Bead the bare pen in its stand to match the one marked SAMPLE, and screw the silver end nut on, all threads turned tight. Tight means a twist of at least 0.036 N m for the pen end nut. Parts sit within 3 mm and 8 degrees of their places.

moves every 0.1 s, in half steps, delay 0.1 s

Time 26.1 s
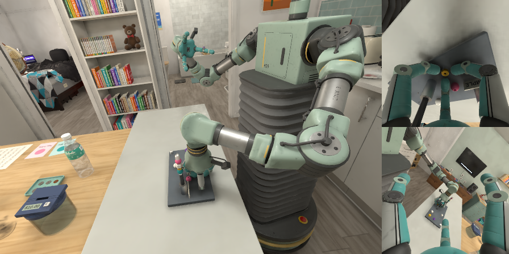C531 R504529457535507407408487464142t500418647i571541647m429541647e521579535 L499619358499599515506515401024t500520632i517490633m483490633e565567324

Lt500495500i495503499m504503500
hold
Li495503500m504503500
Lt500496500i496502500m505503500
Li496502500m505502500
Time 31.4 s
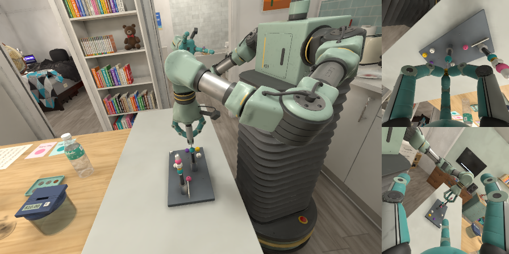C531 R504529457535507407408487464142t500418647i571541647m429541647e520579535 L494583370499599515506515401009t500514632i510495632m489495632e552545326

L504550499
L503534499
Lt500494495i496504497m504505496
L502502501t500498499i499501499m502502499
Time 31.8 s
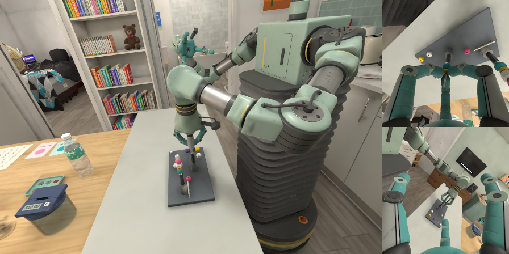C531 R504529457535507407408487464142t500418647i571541647m429541647e520579535 L494592370499599515506515401009t500514632i510495632m489495632e553551326

Lt500501500i501500500m499500500
Lt500502500i502499500m498499500
Lt500504500i503498500m497498500
Lt500505500i504497500m496497500
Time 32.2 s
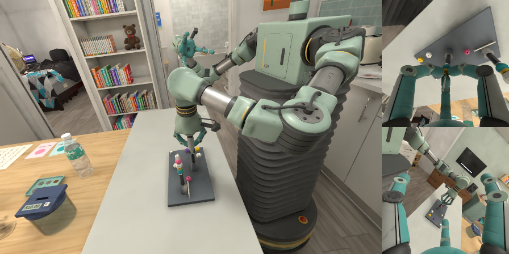C531 R504529457535507407408487464142t500418647i571541647m429541647e520579535 L494592370499599515506515401011t500515632i511494632m489494632e553551326

Li506496500m494496500
hold
hold
Li501499501
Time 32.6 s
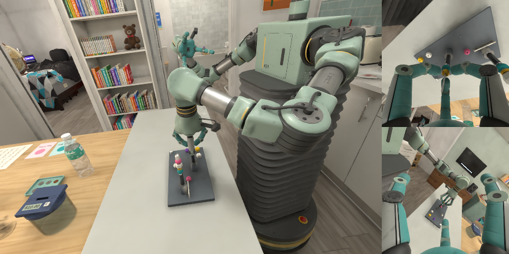C531 R504529457535507407408487464142t500418647i571541647m429541647e520579535 L494593370499599515506515401022t500520632i516491632m483491632e553551326

hold
hold
L503472499t500503500i502499500m498498500
L503446499
L502428501i502499500
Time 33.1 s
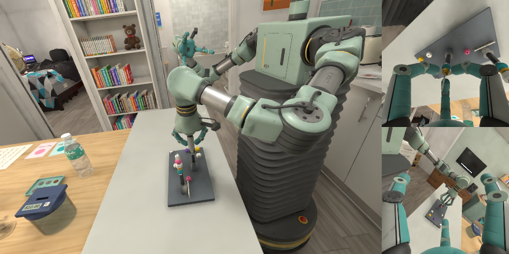C531 R504529457535507407408487464142t500418647i571541647m429541647e521579535 L494591370499599515506515401027t500522632i518489633m481489632e553551326

L505432504500502500500
L511448510499516504500
L517464518498534508500
L522480522496554513500
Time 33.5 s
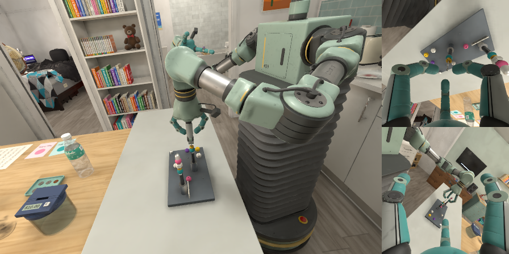C531 R504529457535507407408487464142t500418647i571541647m429541647e520579535 L495580371498599515501515401030t500523632i520489633m480488632e552543325

L522488524496568518500
L522496524496576520500
L522500524494580519500
L522504524492580518500e503498497
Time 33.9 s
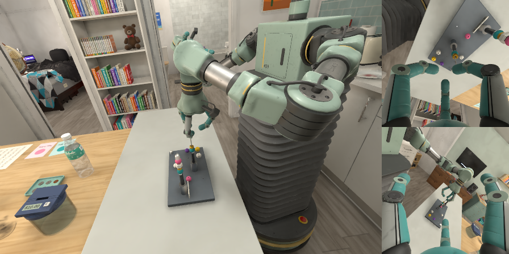C531 R504529457535507407408487464142t500418647i571541647m429541647e520579535 L498579375494599514461511409030t500523632i520489633m480488632e553541324

L520506523492580518500e503502499
L518510523492580518500
L518510521490580518500
L518514521488580517500
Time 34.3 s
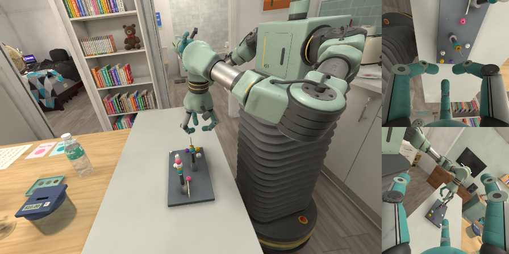C531 R504529457535507407408487464142t500418647i571541647m429541647e521579535 L501580379490599513422500437030t500523632i520489633m480488632e554540323

L517516520488580517500
L513518519488580517500
L511520518486580517500
L510522516486580517500
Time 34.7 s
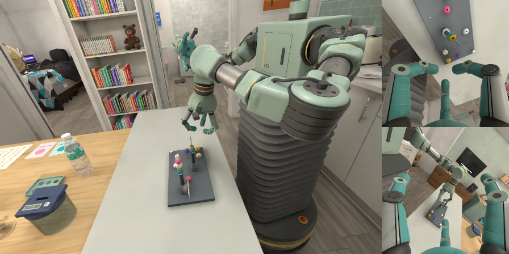C531 R504529457535507407408487464142t500418647i571541647m429541647e521579535 L503583383485598512403488481030t500523632i520489633m480488632e555539322

L510522516484580516500
L508522513484580518500
L506524513482580517500
L505526510482578517500
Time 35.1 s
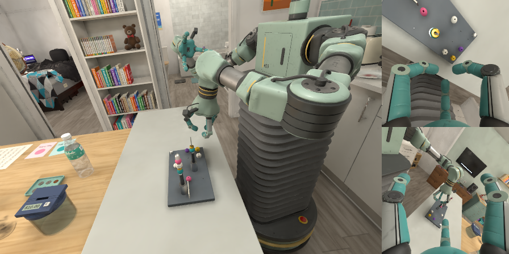C531 R504529457535507407408487464142t500418647i571541647m429541647e521579535 L504588385481598510407478530030t500523632i520489633m480488632e555538322

L503526509481578515500
L502526507481578515500
L502526507479580514500
L500528506479578514500
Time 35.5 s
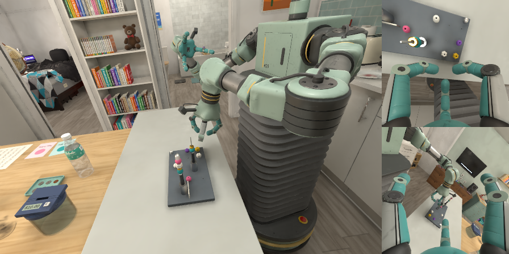C531 R504529457535507407408487464142t500418647i571541647m429541647e521579535 L504593387476597509434477571030t500523632i520489633m480488632e555537322

L498528506478578516500
L499528504476578515500
L499526504474578515500
L497526503475578513500
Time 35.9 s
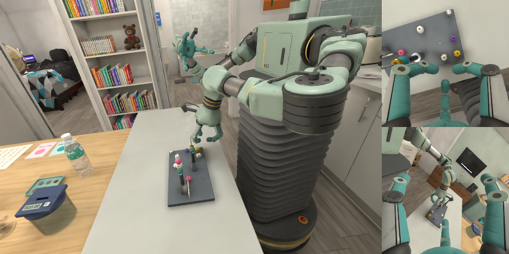C531 R504529457535507407408487464142t500418647i571541647m429541647e521579535 L503598388472596508476485596030t500523632i520489633m480488632e555536322

L495526503475578513500
L496526501473576512500
L496526501470576514500
L496526501470576514500
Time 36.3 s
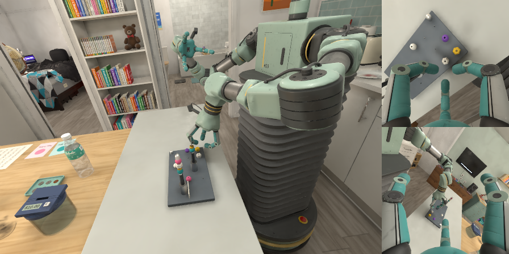C531 R504529457535507407408487464142t500418647i571541647m429541647e521579535 L502603388468595507522501597030t500523632i520489633m480488632e553535323

L496528501471572512500
L494536500480552508500
L492540499488530505500
L494532498
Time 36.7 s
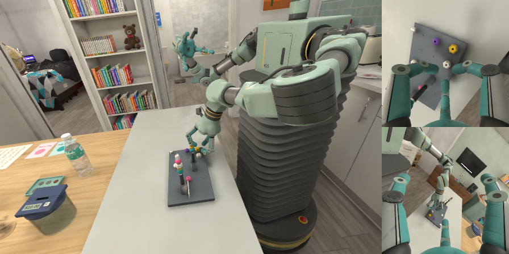C531 R504529457535507407408487464142t500418647i571541647m429541647e521579535 L500609388464593505557517581030t500523632i520489633m480488632e552533324

hold
hold
hold
hold
hold
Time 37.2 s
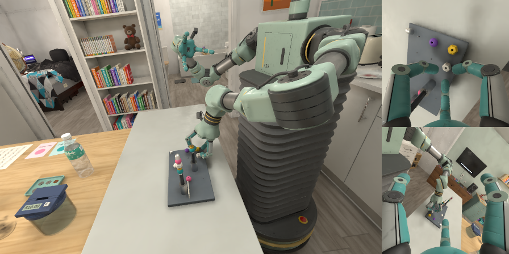C531 R504529457535507407408487464142t500418647i571541647m429541647e521579535 L500612388464593505559518579030t500523632i520489633m480488632e551536325

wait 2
L500510500
L497522501
L496530501
L496528501
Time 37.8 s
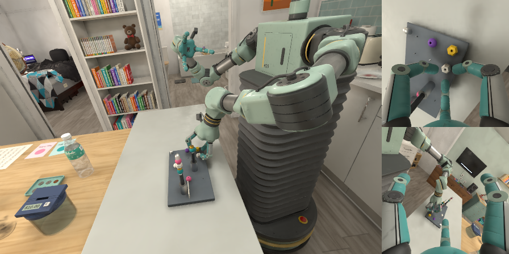C531 R504529457535507407408487464142t500418647i571541647m429541647e521579535 L499614388464593505559518579030t500523632i520489633m480488632e551537325

L496522501
L498514499
L500508500
hold
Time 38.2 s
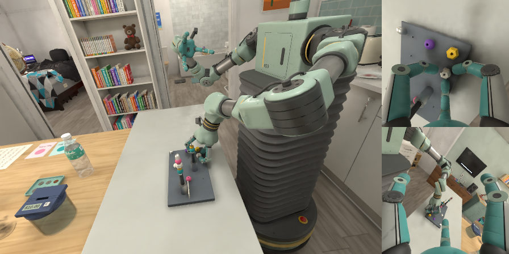C531 R504529457535507407408487464142t500418647i571541647m429541647e521579535 L498618388464593505559518579030t500523632i520489633m480488632e550540326

Lt500500501
Lt500496501i496502500m502502501
Lt500495501m503503501
Li495503500m503503501
Lt500497501i495503500m503503501
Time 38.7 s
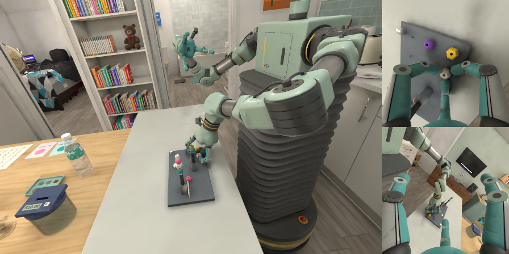C531 R504529457535507407408487464142t500418647i571541647m429541647e521579535 L498618388464593505559518579024t500519632i517490633m482489632e550540326

Lt500497501i495503500m504503501
Li495503500
Lt500501500i499501499m500501500
Lt500499498i496503496m503502497
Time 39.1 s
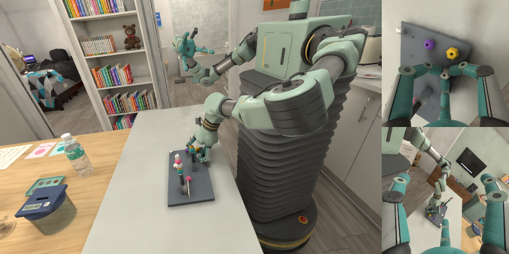C531 R504529457535507407408487464142t500418647i571541647m429541647e521579535 L498618388464593505559518579016t500516633i513492634m486491633e550540326

Lt500496497i492504494m506504495
Lt500494496i491505493m508505494
hold
Li492505495
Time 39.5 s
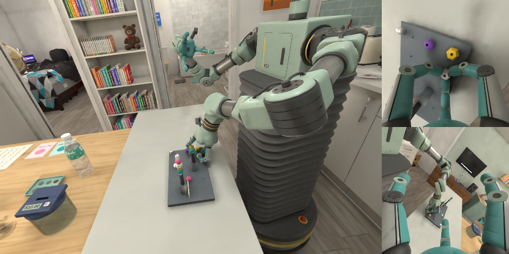C531 R504529457535507407408487464142t500418647i571541647m429541647e521579535 L498619388464593505559518579015t500516632i512493632m486492632e550540326

Lm508504495
hold
hold
L503490499
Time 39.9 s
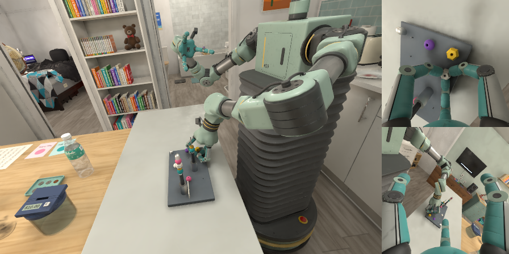C531 R504529457535507407408487464142t500418647i571541647m429541647e521579535 L498619388464593505559518579014t500516632i512493632m486492632e550540326

L505480497
L508458496
L511438491500496500500t500496498i496503498m505502497
L510412482500486500500
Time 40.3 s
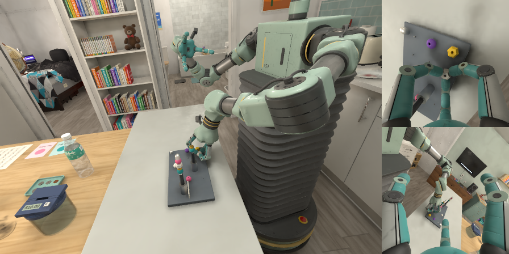C531 R504529457535507407408487464142t500418647i571541647m429541647e521579535 L498615388464593505559518579014t500516632i512493632m486493632e551538326

L511394474500474500500
L506382462500468500500m506502497
L505380453500464500500
L500386443501466498500t500496497i495504496m507503496
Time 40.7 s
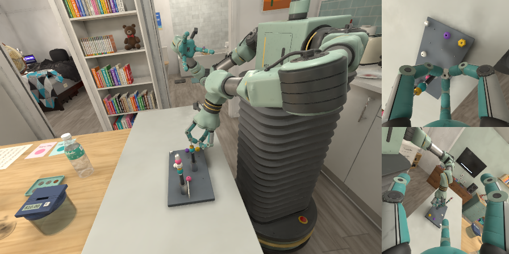C531 R504529457535507407408487464142t500418647i571541647m429541647e521579535 L500597383464593500547518587014t500516632i512493632m486493632e553528323

L497396438500468500500i496504497m506502496
L494422441500476500500
L493450449500484500500
L495476469m505502497
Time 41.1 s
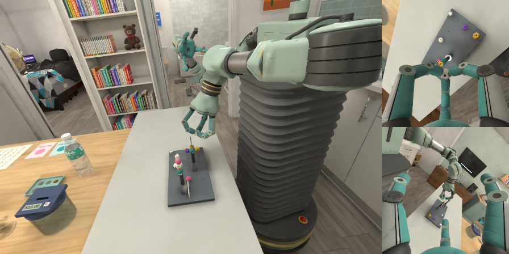C531 R504529457535507407408487464142t500418647i571541647m429541647e521579535 L499581373464593494531518594014t500516632i513493632m487493632e559517319

L499490485498496499500
hold
hold
hold
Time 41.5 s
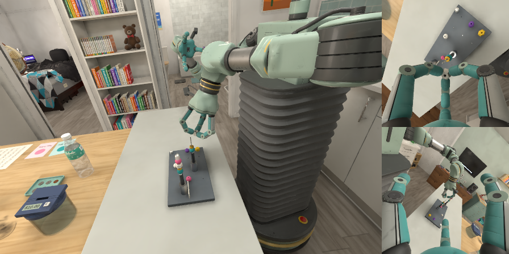C531 R504529457535507407408487464142t500418647i571541647m429541647e521579535 L498579369465593493528518594014t500516632i513493632m487493632e561515318

L502496501
hold
hold
L502498501
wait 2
L487500502
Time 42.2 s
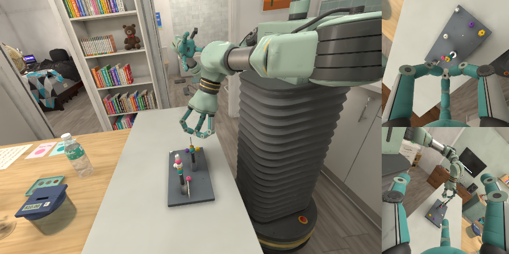C531 R504529457535507407408487464142t500418647i571541647m429541647e521579535 L498579370465593492528518594014t500516632i513493632m487493632e561515318

L474500502
L472506503
L480510504
L491512501
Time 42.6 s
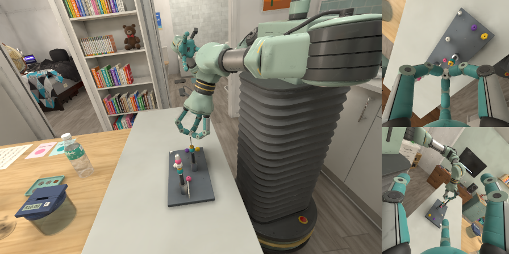C531 R504529457535507407408487464142t500418647i571541647m429541647e521579535 L494580370465593492528518594014t500516632i513494632m487493632e558515319

L497510501
L502508501
L502506501
hold
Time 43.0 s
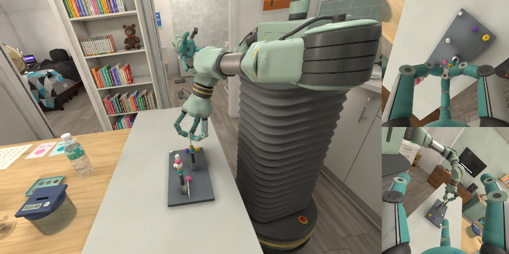C531 R504529457535507407408487464142t500418647i571541647m429541647e521579535 L493582370465593492528518594014t500516632i513494632m487493632e557517320

L503500499
hold
hold
L504516501
L504532501
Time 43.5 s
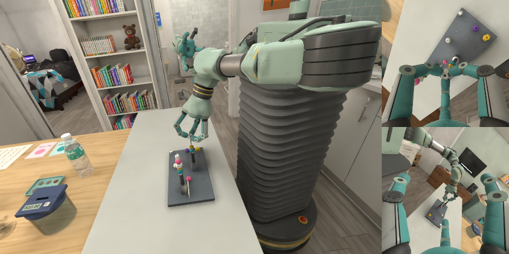C531 R504529457535507407408487464142t500418647i571541647m429541647e521579535 L493583370465593492528518594014t500516631i513494632m487493632e557517320

L504542499
L503540499
L503526499
Lt500497498i497502498m504502498
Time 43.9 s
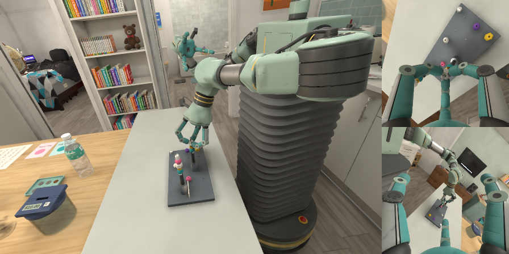C531 R504529457535507407408487464142t500418647i571541647m429541647e521579535 L493590370465593492528518594014t500516632i513494632m487492632e557521320

Lt500499499i499501499m501501499
Lt500501500i501500500m499500500
Lt500502500i502499500m498499500
Lt500504500i503498500m497498500
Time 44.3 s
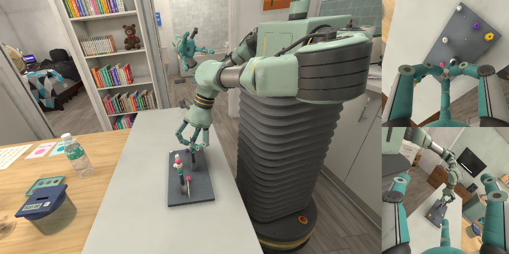C531 R504529457535507407408487464142t500418647i571541647m429541647e521579535 L493590370465593492528518594016t500517631i514493632m486492632e557522320

Lt500505500i504498500m496498500
Li505496500m496497500
Lt500503501i504497500m497498501
hold
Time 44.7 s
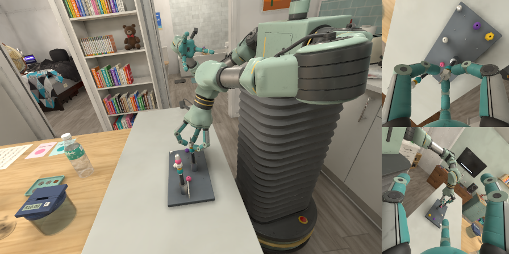C531 R504529457535507407408487464142t500418647i571541647m429541647e521579535 L493591370465593492528518594026t500522632i518490632m482490632e557522320

Lm499499501
hold
hold
hold
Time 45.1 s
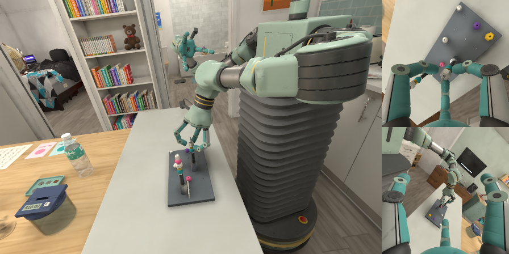C531 R504529457535507407408487464142t500418647i571541647m429541647e521579535 L493591370465593492528518594029t500523633i520489632m481489633e557522320

L502472501
L502448501
L500436500
L498446499501498498500
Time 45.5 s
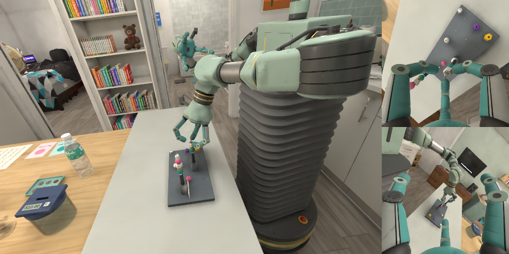C531 R504529457535507407408487464142t500418647i571541647m429541647e521579535 L493586370465593493528518594029t500523633i520489632m481489633e557520320

L481472494501492490500
L466500487500484479500
L458530480500476468500
L461550477498470460500
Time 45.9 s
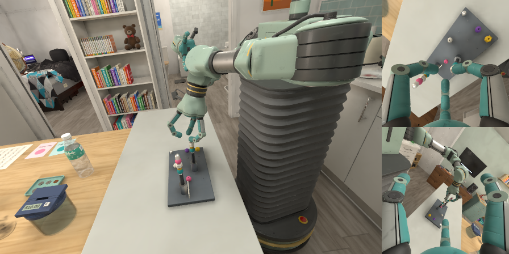C531 R504529457535507407408487464142t500418647i571541647m429541647e521579535 L489582369472596491524516596029t500523633i520489632m481489633e555516322

L473562474495466456500
L484566472493466456500
L497568472491466457500
L501570471489466456500
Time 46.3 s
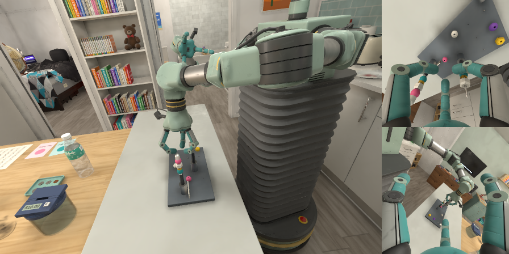C531 R504529457535507407408487464142t500418647i571541647m429541647e521579535 L485593364500599486509514599029t500523633i520489632m481489633e544519333

L506572475486464458500
L509570478486466460500
L512564483488476471500
L513554487493486483500
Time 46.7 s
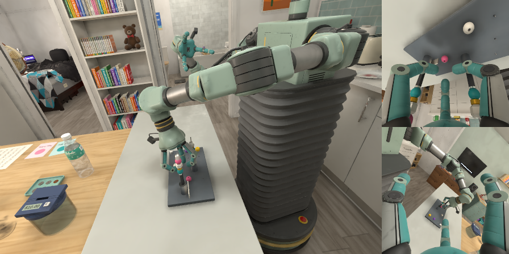C531 R504529457535507407408487464142t500418647i571541647m429541647e521579535 L486606359529594481493521597029t500523633i520489632m481489633e534526346

L511536491496494492500
hold
hold
hold
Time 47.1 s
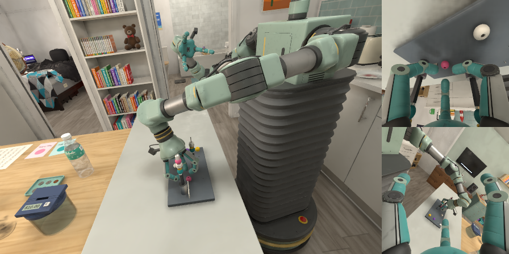C531 R504529457535507407408487464142t500418647i571541647m429541647e521579535 L488612358535592481490524597029t500523633i520489632m481489633e531532352

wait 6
L505496497
hold
hold
hold
